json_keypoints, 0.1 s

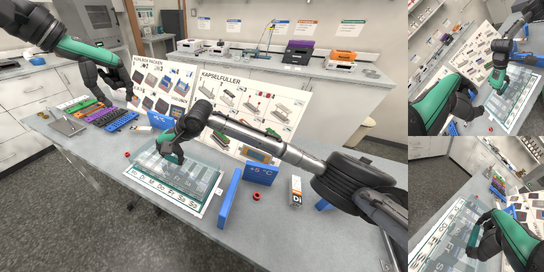R 446 132 958, 0 0 -100, 43 90 0, 36, tips 15 13 124, 15 82 125, 6 45 63, -10 42 56, -22 42 51. L 447 233 1174, 0 -1 -100, -65 76 0, 18, tips 15 -24 125, 15 -70 126, 6 -43 74, -10 -40 66, -21 -39 60. Base. Head 3 36. Camera 127 5 1341, 75 4 -66, 5 -100 0
{"right": {"points": [445.6, 132.2, 1077.8, 433.8, 106.9, 957.8, 457.7, 157.2, 957.8], "thumb": [15.3, 12.8, 124.3], "index": [15.1, 81.8, 125.5], "middle": [6.2, 45.3, 63.0], "ring": [-10.4, 42.0, 56.3], "little": [-21.8, 41.6, 51.4]}, "left": {"points": [447.1, 233.5, 1293.5, 434.4, 247.0, 1173.5, 458.7, 218.5, 1173.6], "thumb": [14.8, -24.1, 124.7], "index": [14.7, -69.8, 125.6], "middle": [6.5, -43.3, 74.3], "ring": [-9.9, -39.9, 65.7], "little": [-21.3, -38.6, 59.8]}, "base": [0.0, 0.0, 0.000], "head": [0.051, 0.627]}

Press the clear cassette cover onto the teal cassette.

{"right": {"points": [445.9, 132.1, 1067.5, 437.4, 113.9, 947.5, 454.7, 150.3, 947.5], "thumb": [16.0, 34.9, 120.6], "index": [17.1, 59.5, 121.7], "middle": [6.2, 44.5, 62.6], "ring": [-10.1, 41.9, 56.4], "little": [-21.3, 41.2, 51.7]}, "left": {"points": [446.9, 233.3, 1293.6, 434.4, 246.7, 1173.6, 458.4, 218.4, 1173.7], "thumb": [14.5, -23.6, 124.7], "index": [14.5, -69.7, 125.6], "middle": [6.3, -43.8, 74.0], "ring": [-10.0, -40.7, 64.9], "little": [-20.9, -39.1, 59.5]}}
